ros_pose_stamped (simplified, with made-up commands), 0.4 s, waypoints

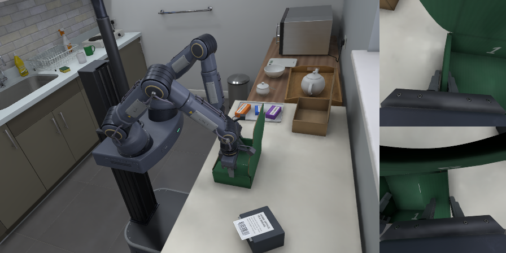R 503 -120 88, 0 15 -99, 0 -99 -15, 35. L 496 122 25, 54 2 -84, 4 -100 0, 15. Base. Camera 764 -940 899, -38 74 -55, 92 37 -14
right_pose: {position: {x: 0.5027, y: -0.1203, z: 0.0876}, orientation: {x: -0.997, y: 0.002, z: 0.000, w: 0.073}}
right_gripper: {position: 0.0350}
left_pose: {position: {x: 0.4962, y: 0.1215, z: 0.0254}, orientation: {x: -0.959, y: -0.021, z: -0.281, w: 0.004}}
left_gripper: {position: 0.0155}
base: {forward: 0.0000, left: 0.0000, turn_left: 0.000}

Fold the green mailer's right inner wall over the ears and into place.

right_pose: {position: {x: 0.5017, y: -0.1061, z: 0.0623}, orientation: {x: -1.000, y: -0.001, z: 0.000, w: -0.004}}
right_gripper: {position: 0.0340}
left_pose: {position: {x: 0.4978, y: 0.1221, z: 0.0167}, orientation: {x: -0.956, y: -0.021, z: -0.292, w: 0.007}}
base: {forward: 0.0000, left: 0.0001, turn_left: 0.000}
